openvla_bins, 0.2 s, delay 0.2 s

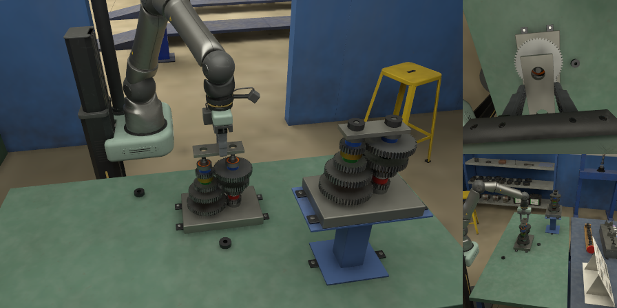R -26 -21 1055, 2 83 55, 15 54 -83, 47. Base. Camera 797, -2 -84 -55

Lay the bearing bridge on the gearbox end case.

128 137 134 128 129 128 86 128 128 128
